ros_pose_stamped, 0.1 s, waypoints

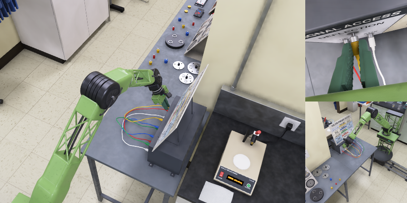R 933 -276 110, -1 -51 -86, -100 1 0, 12. Base. Camera -78 -550 1509, 58 21 -79, 41 -91 5
pose: {position: {x: 0.9327, y: -0.2761, z: 0.1097}, orientation: {x: 0.677, y: -0.687, z: 0.185, w: 0.187}}
gripper: {position: 0.0115}
base: {forward: 0.0000, left: 0.0000, turn_left: 0.000}

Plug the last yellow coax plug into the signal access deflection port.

pose: {position: {x: 0.9329, y: -0.2847, z: 0.1097}, orientation: {x: 0.678, y: -0.687, z: 0.184, w: 0.185}}
gripper: {position: 0.0000}
base: {forward: 0.0000, left: -0.0001, turn_left: 0.000}
